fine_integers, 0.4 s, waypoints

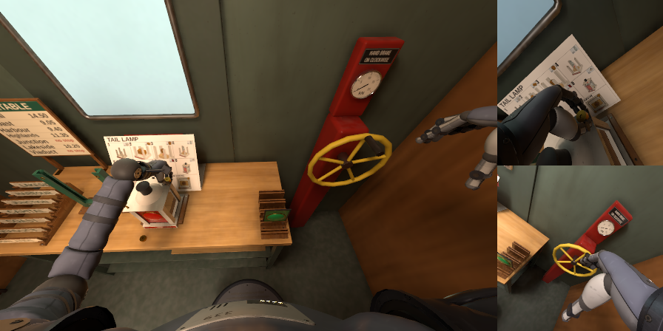R 330 -400 533, 0 0 -100, 100 0 0, 96, tips 15 -12 123, 21 106 124, 4 106 125, -13 107 122, -28 104 102. L 552 324 195, 0 0 -100, -100 1 0, 22, tips 21 -29 124, 24 -66 125, 6 -66 124, -10 -40 62, -21 -39 56. Base. Camera 127 -3 770, 65 -3 -76, -5 -100 0
32964,-39966,53252,22210,22219,-2,9600,1499,-1208,12305,2111,10568,12423,396,10635,12531,-1255,10658,12166,-2814,10438,10221,55166,32412,19461,22124,-22285,73,2170,2148,-2948,12374,2407,-6611,12522,609,-6626,12424,-1005,-4041,6241,-2089,-3940,5638,0,0,0

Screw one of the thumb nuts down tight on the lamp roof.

33023,-40026,53222,22213,22216,-5,9600,1492,-1200,12307,2112,10562,12425,393,10631,12533,-1258,10662,12163,-2816,10434,10224,55265,32277,19355,22110,-22283,71,2126,1544,-2754,12474,2408,-6172,12522,611,-6387,12525,-1005,-4041,6641,-2089,-3940,5938,3,3,1
